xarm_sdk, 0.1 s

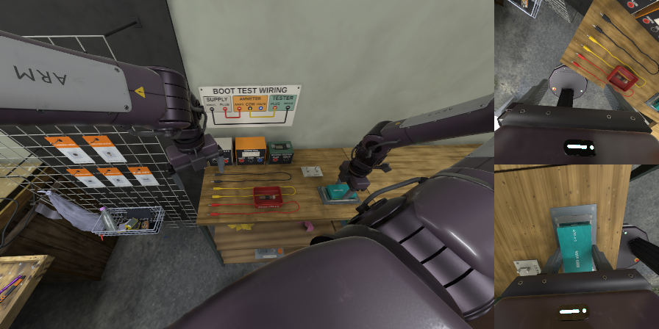R 243 -567 41, 0 0 -100, -88 47 0, 56. L 437 -78 237, 0 0 -100, 0 -100 0, 110. Base. Camera 122 -44 615, 57 -34 -75, -51 -86 0
right.set_servo_cartesian([242.6, -566.5, 40.9, 179.8, -0.1, -118.0])
right.set_gripper_position(435)
left.set_servo_cartesian([436.8, -77.8, 237.3, -179.9, 0.1, 0.0])
left.set_gripper_position(850)
base.move(0.0, 0.0, 0.0)

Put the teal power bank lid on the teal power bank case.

right.set_servo_cartesian([242.7, -567.1, 32.6, 179.8, -0.1, -118.0])
right.set_gripper_position(334)
left.set_servo_cartesian([437.0, -78.2, 237.0, -179.8, 0.1, 0.0])
base.move(0.1, 0.0, 0.0)
